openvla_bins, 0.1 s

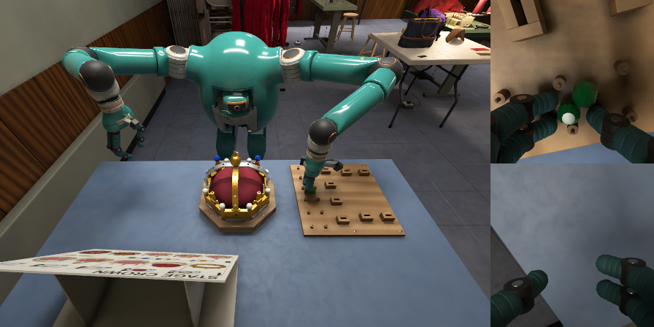R -359 -48 704, 2 71 70, -45 63 -63, 40, tips 0 -29 145, 12 28 146, -12 28 146. L 217 81 765, 2 71 70, -30 67 -67, 23, tips 0 20 145, 12 -19 146, -12 -20 146. Base. Camera 1421, -2 -72 -70

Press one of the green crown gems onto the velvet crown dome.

128 128 128 128 128 128 80 128 128 128 128 128 128 128 128 128 128 128 128 128 128 128 32 128 128 128 128 128 128 128 128 128 128 128 128
